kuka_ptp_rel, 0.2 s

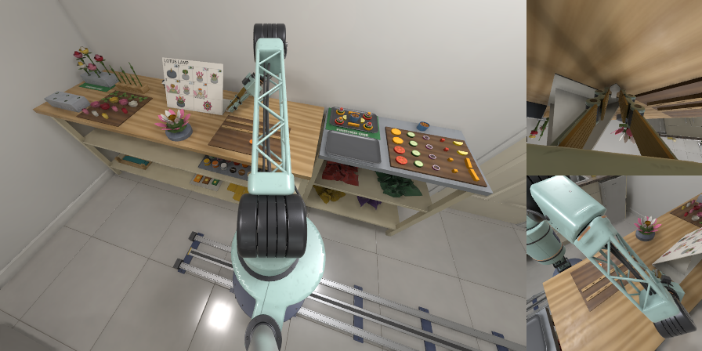R joints 73 73 54 48 79 50, 549 -834 28, 62 46 -64, -60 80 0, 25. Torso joints 166. Base. Camera 2 141 745, 18 -55 -81, -95 -31 0

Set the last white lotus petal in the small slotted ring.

PTP_REL {A1 0.00, A2 -1.22, A3 0.99, A4 -0.03, A5 0.15, A6 0.17}
GRIP(0.0)
